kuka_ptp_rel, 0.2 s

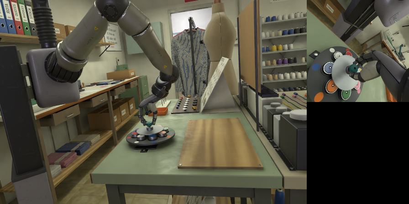R joints 151 48 -10 114 -20 -59 -135, 312 -261 64, 0 0 -100, -57 82 0, 20, tips 11 23 105, 20 55 106, 4 55 106, -8 36 47. Torso joints 805. Base. Camera -76 -975 304, 49 85 -20, 85 -52 -11

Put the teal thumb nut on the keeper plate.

PTP_REL {A1 8.56, A2 0.23, A3 -10.92, A4 5.46, A5 9.49, A6 11.51, A7 7.30}
GRIP(16.4)
SET_thumb({thumb_x -0.7, thumb_y 1.3, thumb_z 0.3})
SET_torso({t1 -0.8})
